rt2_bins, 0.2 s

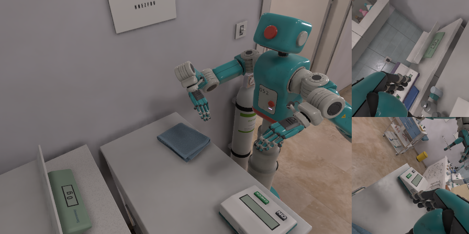R 399 -48 1053, 0 0 -100, -2 100 0, 63, tips 10 -8 81, 14 69 82, 3 70 83, -8 70 80, -19 69 68. L 412 250 1129, 32 -11 -94, -90 28 -34, 63, tips 10 8 81, 14 -69 82, 3 -70 83, -8 -70 80, -19 -69 68. Camera 821 489 1573, -39 -68 -62, -83 55 -8

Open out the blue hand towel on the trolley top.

0 128 128 115 128 128 128 0 128 128 128 128 128 128 128 128 128 128 128 128 128 128 128 128 128 115 128 128 128 0 128 128 128 128 128 128 128 128 128 128 128 128 128 128 128
